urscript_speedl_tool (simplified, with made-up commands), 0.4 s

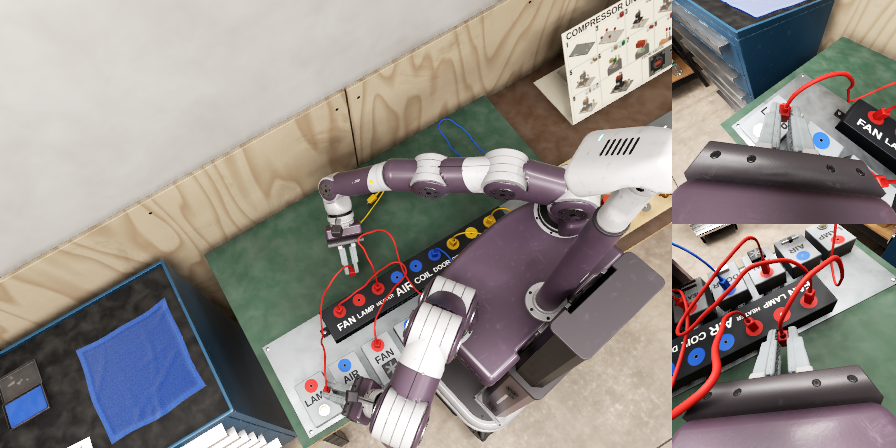R -129 1459 497, 13 63 -77, -98 -3 -18, 15. L -180 1430 178, -82 50 28, 37 10 92, 15. Base. Camera 1554, -11 91 39, 99 12 0

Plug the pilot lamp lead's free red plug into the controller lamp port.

right: speedl(in_tool([0.016, -0.003, 0.009, 0.00, 0.11, 0.03]), a=5)
right: rq_move(254)
left: speedl(in_tool([-0.050, 0.010, 0.034, -0.04, -0.13, -0.20]), a=5)
left: rq_move(255)
set_base([0.000, 0.000, 0.000])
